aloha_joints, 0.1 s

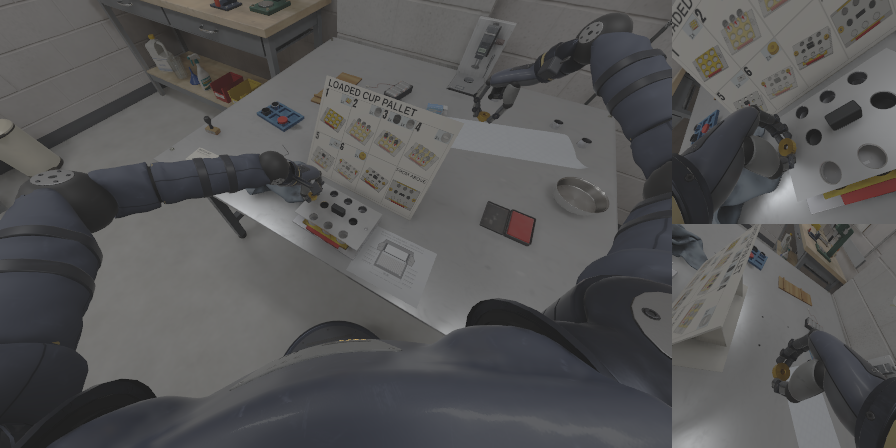R joints 74 67 -61 62 98 -69 -35, 601 -523 984, 0 0 -100, 90 43 0, 23, tips 15 27 124, 23 64 125, 6 66 125, -10 42 56, -22 41 51. L joints 79 21 -104 88 55 -41 41, 564 -25 799, -1 1 -100, -74 68 1, 23, tips 15 -28 124, 24 -66 125, 6 -66 125, -10 -41 57, -22 -42 52. Torso joints 661. Base. Camera 117 -13 1356, 50 -10 -86, -19 -98 0
[1.370, 0.365, -1.808, 1.531, 0.962, -0.724, 0.719, 0.24, 0.015, -0.028, 0.124, 0.024, -0.066, 0.125, 0.006, -0.066, 0.125, -0.010, -0.041, 0.057, -0.022, -0.042, 0.052, 1.290, 1.170, -1.056, 1.085, 1.715, -1.201, -0.620, 0.24, 0.015, 0.027, 0.124, 0.023, 0.064, 0.125, 0.006, 0.066, 0.125, -0.010, 0.042, 0.056, -0.022, 0.041, 0.051, 0.661, 0.000, 0.000, 0.000]

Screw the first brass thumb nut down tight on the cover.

[1.405, 0.369, -1.852, 1.474, 1.226, -0.591, 0.339, 0.08, 0.015, -0.036, 0.122, 0.023, -0.063, 0.124, 0.006, -0.062, 0.123, -0.010, -0.043, 0.056, -0.021, -0.042, 0.052, 1.289, 1.171, -1.057, 1.087, 1.715, -1.200, -0.619, 0.08, 0.016, 0.039, 0.122, 0.023, 0.059, 0.124, 0.006, 0.061, 0.123, -0.010, 0.042, 0.056, -0.021, 0.041, 0.052, 0.661, 0.000, 0.000, 0.000]
